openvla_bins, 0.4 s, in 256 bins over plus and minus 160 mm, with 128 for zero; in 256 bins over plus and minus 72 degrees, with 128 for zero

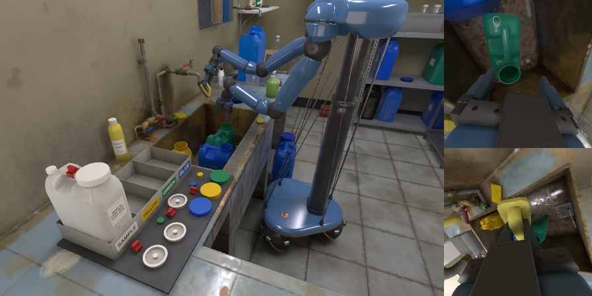R -107 -439 1682, -36 90 24, 55 0 83, 24. L 1 -211 1577, -19 70 69, -63 -63 45, 94. Base. Camera 1039, -1 -85 -53

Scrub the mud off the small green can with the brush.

128 128 128 128 128 128 39 147 146 168 110 126 104 255 128 128 128
